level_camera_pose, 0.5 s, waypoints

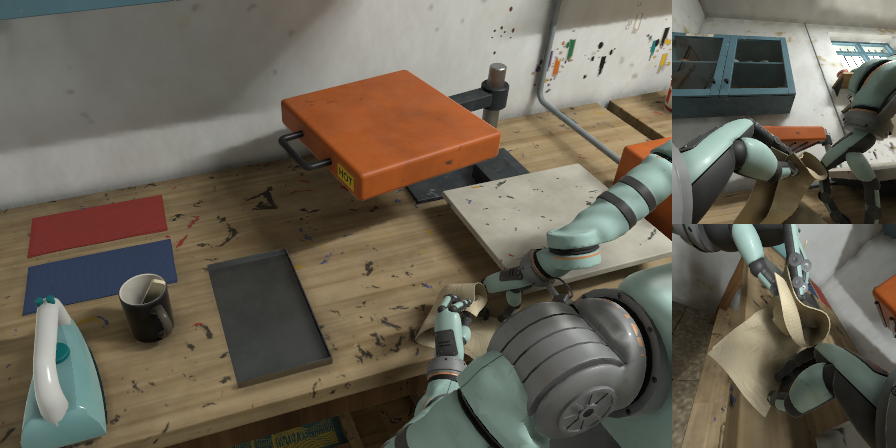R 276 819 788, 0 100 -1, -94 0 35, 14, tips 13 27 103, 18 54 105, 4 55 104. L 206 747 737, 46 27 85, 38 81 -46, 0, tips 13 -32 105, 18 -44 106, 3 -44 106. Camera 832, -1 61 79, 100 1 0
R569705447500600499406500535014t500500500i500500500m500500500 L552687434546527585538581454000t500500500i500500500m500500500

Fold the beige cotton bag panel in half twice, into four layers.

R569705447500600499406500535017t500498501i500501500m500500501 L553688433544527586532584457000t501488496i499508497m500504498
